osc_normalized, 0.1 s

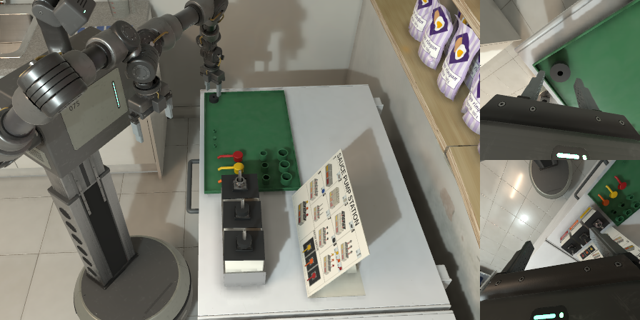R 313 48 542, 0 0 -100, 0 100 0, 110. L -20 720 63, 0 1 -100, 100 -10 0, 58. Base. Camera 1050 -587 1434, -39 55 -74, 82 58 0

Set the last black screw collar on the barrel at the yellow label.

[0.000, 0.000, 0.000, 0.000, 0.000, 0.000, -1.00, 0.003, 0.004, -0.038, 0.000, 0.000, 0.000, -0.05, 0.000, 0.000, 0.000]
